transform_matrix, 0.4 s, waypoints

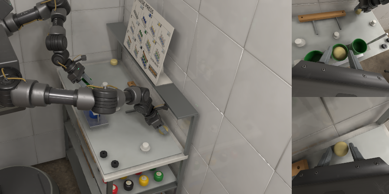R 745 -408 41, 57 -15 -81, -25 -97 0, 55. L 469 -92 165, 57 -38 -73, -56 -83 0, 50. Base. Camera -50 -1458 1219, 43 67 -60, 88 -47 9
right matrix: 0.785 -0.249 0.568 0.745 -0.201 -0.969 -0.146 -0.408 0.586 0.000 -0.810 0.041; gripper: 0.055
left matrix: 0.604 -0.561 0.565 0.469 -0.409 -0.828 -0.385 -0.092 0.684 0.001 -0.730 0.165; gripper: 0.050
base: 0.000 0.000 0.000

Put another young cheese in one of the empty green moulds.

right matrix: 0.784 -0.249 0.569 0.745 -0.202 -0.968 -0.146 -0.408 0.587 -0.001 -0.809 0.042; gripper: 0.051
left matrix: 0.605 -0.561 0.565 0.469 -0.409 -0.828 -0.385 -0.092 0.684 0.001 -0.730 0.163
